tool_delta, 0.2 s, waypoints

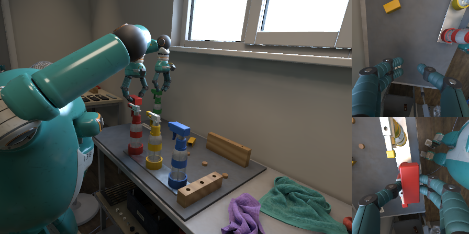R -160 209 876, -1 100 -2, -82 -2 -57, 25, tips 0 -21 145, 12 21 147, -12 21 146. L -63 204 1111, 0 100 0, -67 0 -75, 26, tips 0 22 145, 12 -21 146, -12 -21 146. Base. Camera 510, 2 31 95, 100 -8 0

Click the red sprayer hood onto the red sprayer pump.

R444490500501499494485t500534481i500470486m500472488 L500500500500500500501t500499500i500501500m500500500 B500500500
